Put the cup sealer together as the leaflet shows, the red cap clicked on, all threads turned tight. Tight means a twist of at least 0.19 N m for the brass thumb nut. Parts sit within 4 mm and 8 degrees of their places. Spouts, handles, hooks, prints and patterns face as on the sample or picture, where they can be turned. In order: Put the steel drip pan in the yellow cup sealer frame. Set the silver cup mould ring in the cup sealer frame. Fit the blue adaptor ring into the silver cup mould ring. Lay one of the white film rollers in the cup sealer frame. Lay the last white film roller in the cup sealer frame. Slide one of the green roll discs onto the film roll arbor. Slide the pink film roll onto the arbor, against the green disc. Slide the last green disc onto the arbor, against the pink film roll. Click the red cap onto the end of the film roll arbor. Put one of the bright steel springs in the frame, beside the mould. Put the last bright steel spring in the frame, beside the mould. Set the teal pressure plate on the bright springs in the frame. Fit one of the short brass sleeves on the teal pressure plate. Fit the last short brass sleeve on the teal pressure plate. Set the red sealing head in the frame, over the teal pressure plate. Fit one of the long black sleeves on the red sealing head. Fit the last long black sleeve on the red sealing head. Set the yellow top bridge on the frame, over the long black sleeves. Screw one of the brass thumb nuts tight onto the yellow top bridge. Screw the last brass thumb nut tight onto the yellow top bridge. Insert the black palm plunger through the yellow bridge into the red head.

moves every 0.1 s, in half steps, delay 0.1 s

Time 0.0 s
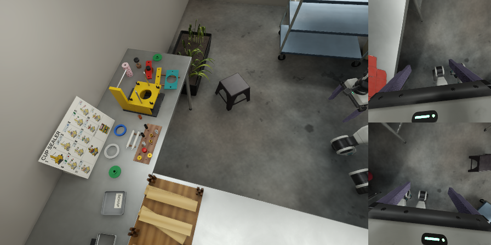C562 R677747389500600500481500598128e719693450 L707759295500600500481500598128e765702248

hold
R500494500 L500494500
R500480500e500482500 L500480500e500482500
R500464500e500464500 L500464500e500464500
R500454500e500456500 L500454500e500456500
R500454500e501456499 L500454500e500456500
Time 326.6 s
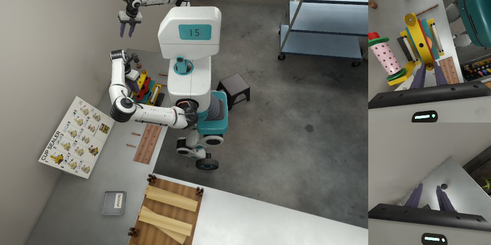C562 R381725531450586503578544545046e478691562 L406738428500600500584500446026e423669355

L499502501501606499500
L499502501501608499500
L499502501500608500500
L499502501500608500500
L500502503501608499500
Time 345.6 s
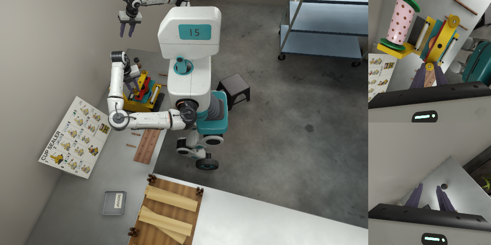C562 R381725531450586503578544545046e478691562 L406739428500600500594500535026e409693356

hold
hold
hold
hold
L501498501500500500511
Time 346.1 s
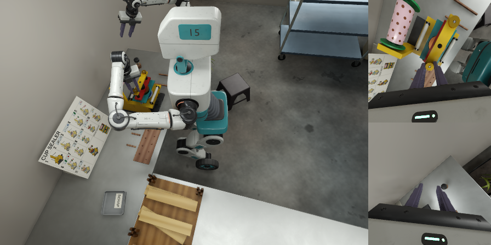C562 R381725531450586503578544545046e478691562 L406739428500600500594500535026e409693356

hold
hold
hold
hold
L500500500
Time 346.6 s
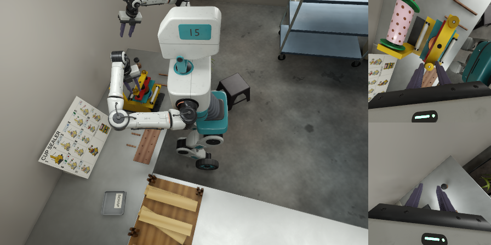C562 R381725531450586503578544545046e478691562 L406739429500600500594500535037e409692356

L499502499500496500500
L500502500500472500500
L500500500499444499500
L500500500499418499500
L500500500500400500500e512474495
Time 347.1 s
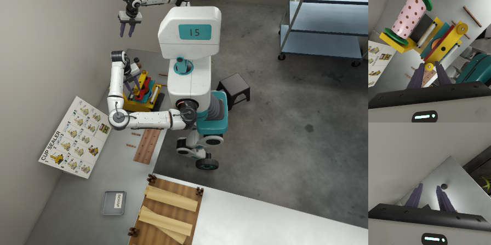C562 R381725531450586503578544545046e478691562 L406739429500600500579500561037e410691356

L500498500500394500500
L500498500500392500500
L500500500500392500500e514470495
L500502500500392500500
L500500500500390500500
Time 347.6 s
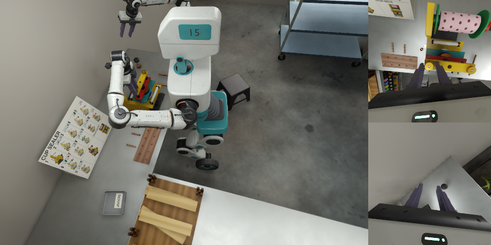C562 R381725531450586503578544545046e478691562 L406739429500600500480500598037e414683355

L500500500500390500500
L500500500500392500500e519470497
L500500500500392500500
L500498500500392500500
L500500500500392500500
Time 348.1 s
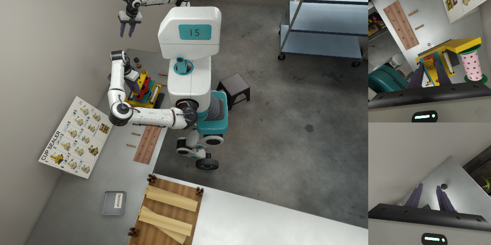C562 R381725531450586503578544545046e478691562 L406739429501600500410501543037e417677355

L500500500501392501500e523466501
L500500500500392500500
L500498500500392500500
L500500500500392500500e528468507
L500500500500392500500
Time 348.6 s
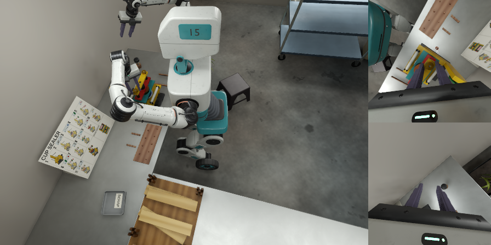C562 R381725531450586503578544545046e478691562 L406739429501600500423501436037e425667356

L500500500500390500500
L500500500500390500500
L500500500499392501500e533464516
L500500500499392501500
L500500500500392500500
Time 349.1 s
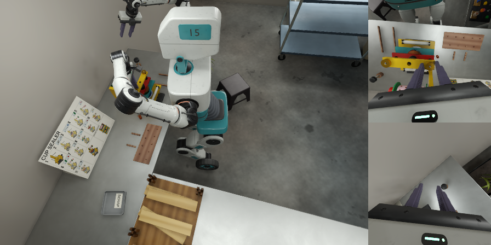C562 R381725531450586503578544545046e478691562 L406739429500600500516500401037e433658360

L500500500500392500500e539468524
L500498500500394500500e534474523
L500498500500406500500e515488511
L499500499500424500500e499502499
L499500499500456500500
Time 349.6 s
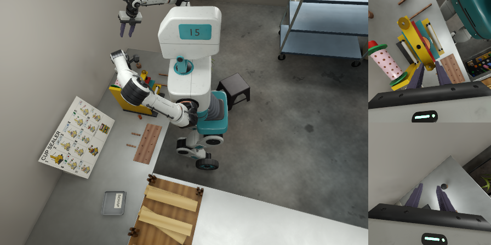C562 R381725531450586503578544545046e478691562 L406739429500600500585500447037e439653364

hold
L501500501500498500500
L500500500500500500463
L500500500
hold
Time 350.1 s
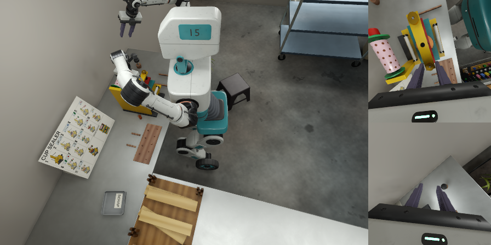C562 R381725531450586503578544545046e478691562 L406739429500600500591500459037e439653364

hold
hold
hold
L500500500500504500500
L500500500500528500500
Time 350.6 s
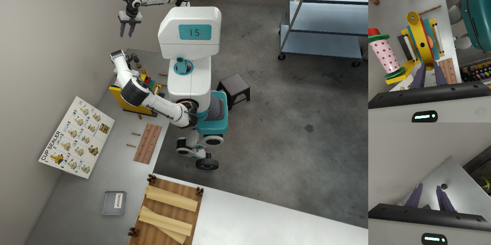C562 R381725531450586503578544545046e478691562 L406739429500600500591500458026e439653364

L500500500500556500500
L500500500500582500500
L500500500500600500500
L499500501500606500500
L499500501500608500500
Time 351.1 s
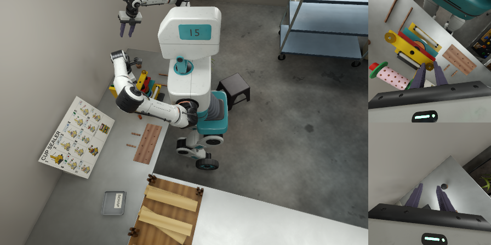C562 R381725531450586503578544545046e478691562 L406739428500600500534500406026e431660359

L499500501500608500500
L499500501500608500500
L500500503501610499500e472530490
L500500503501610499500
L500500503500608500500
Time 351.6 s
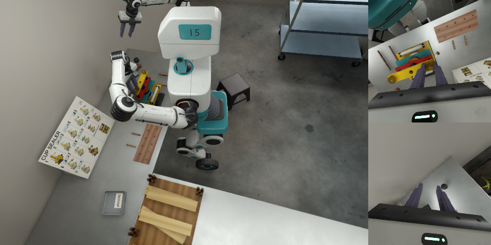C562 R381725531450586503578544545046e478691562 L406739428500600500444500417026e424667356

L500500503500608500500
L498500504501608499500e479532498
L500500503501610499500
L501500504501610499500
L501500504501608499500e483526502
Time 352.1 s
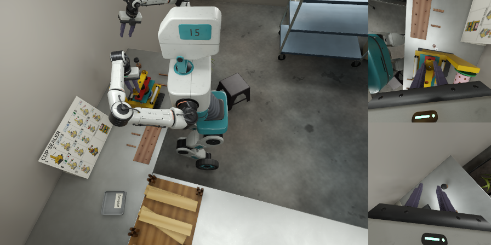C562 R381725531450586503578544545046e478691562 L406739428500600499401500515026e416678354

L501500504501608499500
L501500504501610499500
L501500504501610499500
L501500504501608499500e487526504
L503500503501608499500
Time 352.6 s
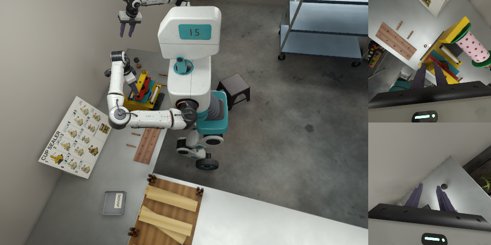C562 R381725531450586503578544545046e478691562 L405739428500600500453500588026e413684355

L503500503500610500500
L503500503500610500500e497506503
L503500503500610500500e501498501
L503500503500610500500
L501500501500608500500
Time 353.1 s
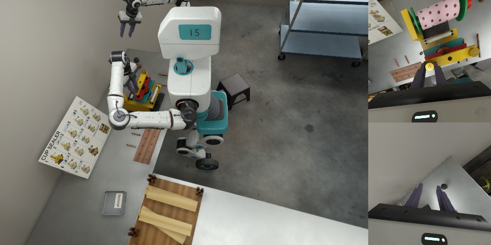C562 R381725531450586503578544545046e478691562 L405739428500600500561500579026e411690356

L501500501500594500500e493516504
L501500501500576500500
L501500501500546500500
hold
hold
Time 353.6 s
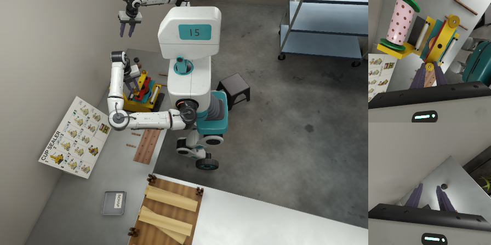C562 R381725531450586503578544545046e478691562 L406739428500600500594500534026e409693356

hold
hold
hold
hold
hold
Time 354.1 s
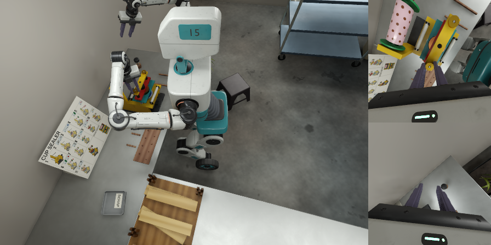C562 R381725531450586503578544545046e478691562 L406739428500600500594500534026e409693356

hold
hold
hold
hold
hold
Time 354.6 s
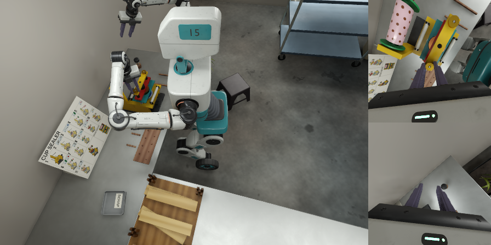C562 R381725531450586503578544545046e478691562 L406739428500600500594500534026e409693356

hold
hold
hold
hold
L501500501500500500511
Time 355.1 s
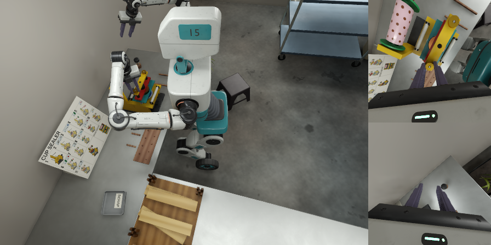C562 R381725531450586503578544545046e478691562 L406739428500600500594500534026e409693356

hold
hold
hold
hold
hold
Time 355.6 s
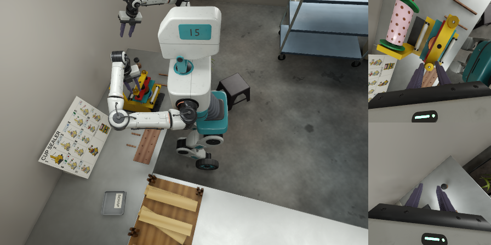C562 R381725531450586503578544545046e478691562 L406739429500600500594500534037e409693356

L499500499500492500500
L499500499500468500500
L500500500500442500500
L500500500499420499500e516462494
L500500500499408499500e522450491
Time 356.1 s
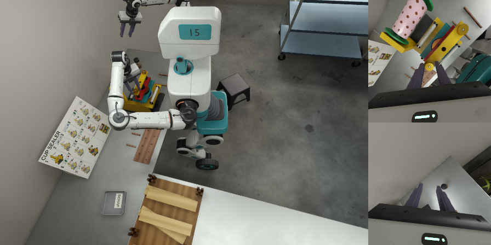C562 R381725531450586503578544545046e478691562 L406740429500600500573500568037e411689356

L500500500500402500500
L500500500500402500500
L500500500500402500500e514474495
L500500500500402500500
L500500500500402500500
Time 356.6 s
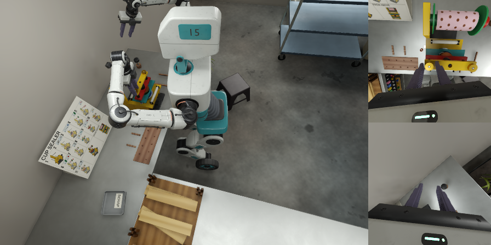C562 R381725531450586503578544545046e478691562 L406740429500600499489501599037e415680355

L500500500500402500500
L500500500500402500500e518470499
L500500500500406500500
L500500500500420500500e510486499
L500500500500440500500
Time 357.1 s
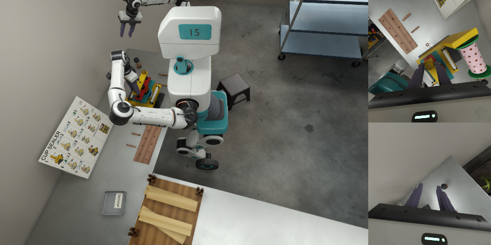C562 R381725531450586503578544545046e478691562 L406740429501600500417501555037e419674355

L500500500500468500500
L500498500501490501500
L500500500
L500500500500500500463
hold
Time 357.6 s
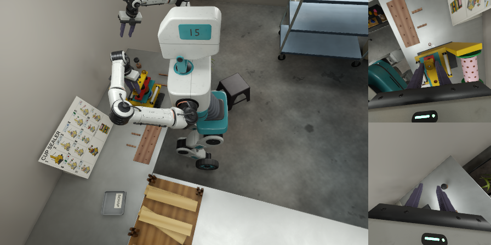C562 R381725531450586503578544545046e478691562 L406739429500600500409500542037e419673355

hold
hold
hold
hold
L500500500500510500500
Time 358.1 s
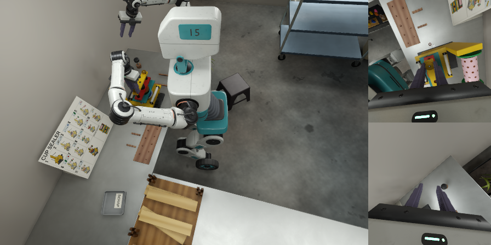C562 R381725531450586503578544545046e478691562 L406740429500600500409500542026e419674355

L500500500500536500500
L500500500500562500500
L500500500500584500500
L499500501500600500500
L499500501500606500500e484526501
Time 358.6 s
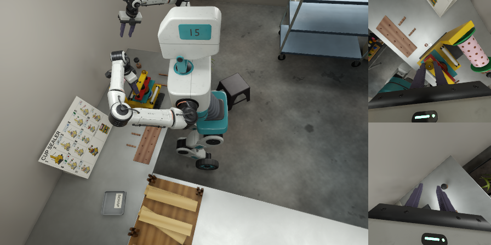C562 R381725531450586503578544545046e478691562 L406740428500600500452501588026e416679355

L499500501500600500500
L499500501500586500500
L499500501500568500500
L500500503500538500500
hold
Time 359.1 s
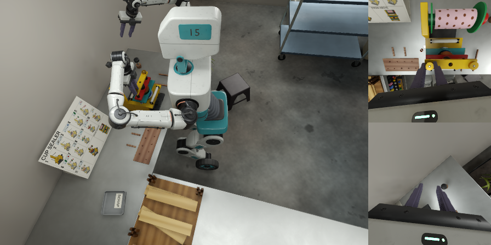C562 R381725531450586503578544545046e478691562 L406740428500600499516501599025e413684355

hold
hold
hold
hold
hold
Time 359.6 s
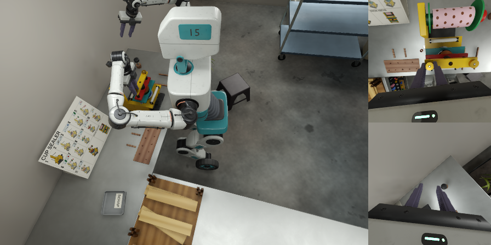C562 R381725531450586503578544545046e478691562 L406740428500600499517501599025e413684355

L500500503500504500516
hold
hold
hold
hold
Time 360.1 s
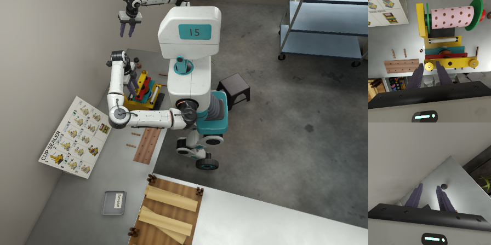C562 R381725531450586503578544545046e478691562 L406740429500600499519501598041e413685355

hold
hold
hold
hold
hold
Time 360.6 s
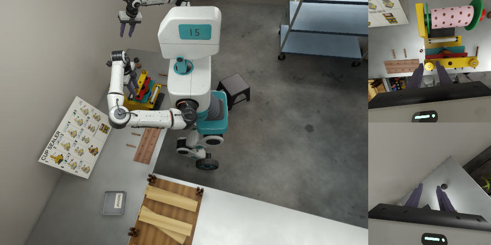C562 R381725531450586503578544545046e478691562 L406740429500600499519501598041e413685355

hold
R507506507497500497500 L500486500
R515514519496502496500 L497472497501498501500
R525526537493504490500 L491456478503494503500e516478480
R539538551491504484503 L482448454504490507500
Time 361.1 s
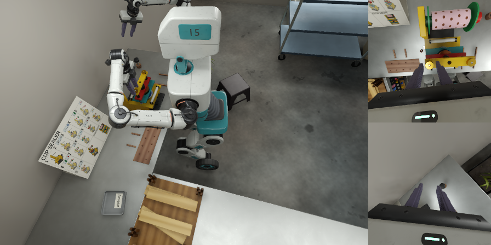C562 R384728535453588501580542543046e480695563 L405734427499600500517500599041e415682353

R547548563489506483500 L471464426505486512500
R552552569487508482500 L463486406505482514500
R555554572487508480500 L459496396505478517500
R555552572487506480500 L458498395505478517500e545518404
R553552573487508480500 L458496395505478517500e551522410
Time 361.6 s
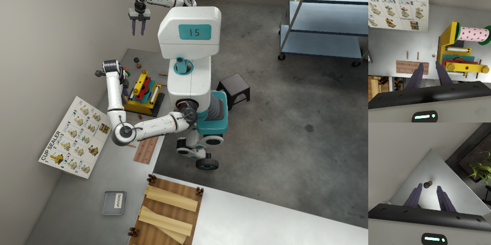C562 R398742553469595491589532533049e487711567 L395729402485599505500495600041e424684329

R553554573488508478503 L459496396505478517500e553526419
R555554572488508478500 L458496398505478517500
R555552572488508478500 L458496398505478517500
R553552573488506478500 L459496396506478516500
R553550573488506478500 L458496395506478516500
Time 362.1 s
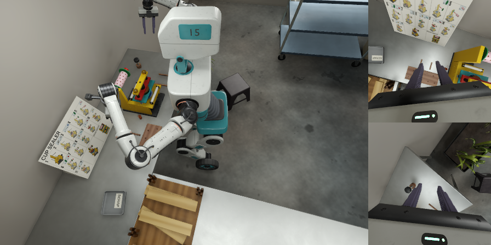C562 R412756571485597481595520524052e490718567 L384728376469595506482488598041e436692312

R555550572488508478500 L458496395505478517500
R552550572490508480503 L459496396505478517500
R548546567489506483500 L462494402504480516500e554524467
R543538559491506484500 L466494412504482516500e544520476
R531526542494504487500 L476496438502486511500
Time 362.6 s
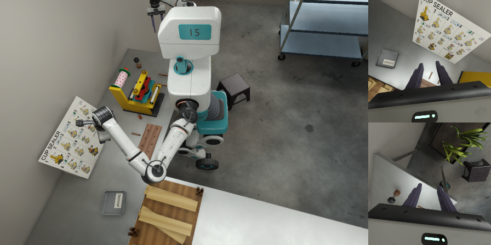C562 R428770591502594467599504516055e485712567 L372726346453588504465477591041e453702299

R516516526498502491500 L486500461503490506500
R506508513 L492500483
R501502504
hold
hold
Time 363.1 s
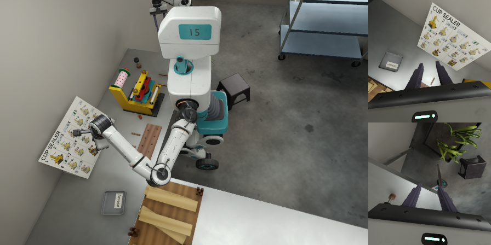C562 R430772594505594466599500515055e482709566 L370726341450587503461475589041e455704297

hold
hold
hold
hold
B498500502
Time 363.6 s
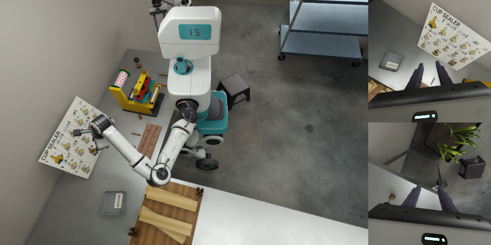C562 R430772594505594466599500515055e482709566 L370726341450587503461475589041e455704297

B495500511
B489500524
R499498499 L502500496 B484499537
R499498499 B478499548
B474499558
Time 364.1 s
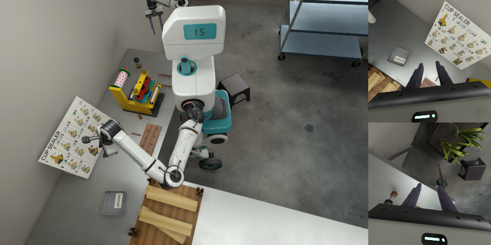C562 R419772586509594467597500526055e474709564 L387727328450587497452475584041e476704294

R500500500 L503498500 B471499566
R499500499 B469498571
L501500499 B467497574
B467497574
B468498572
